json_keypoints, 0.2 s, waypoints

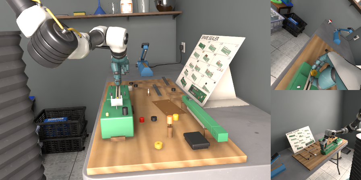R 407 -350 89, 0 -1 -100, 89 46 -1, 21, tips 15 29 124, 24 64 125, 6 64 126, -10 40 66, -21 39 59. Base. Camera -435 -810 315, 88 39 -27, 40 -92 -5
{"arm": {"points": [407.6, -349.0, 209.5, 389.4, -359.6, 89.6, 425.4, -341.1, 89.3], "thumb": [15.4, 28.7, 124.1], "index": [23.5, 64.1, 125.2], "middle": [6.5, 64.3, 125.6], "ring": [-9.7, 40.0, 65.9], "little": [-21.2, 39.1, 59.3]}, "base": [0.0, 0.0, 0.000]}

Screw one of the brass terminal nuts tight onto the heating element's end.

{"arm": {"points": [408.2, -350.8, 210.6, 395.4, -361.9, 90.6, 421.4, -340.1, 90.6], "thumb": [15.3, 32.6, 124.1], "index": [23.5, 60.1, 125.2], "middle": [6.5, 58.9, 125.5], "ring": [-9.7, 40.1, 66.1], "little": [-20.9, 38.6, 58.5]}}
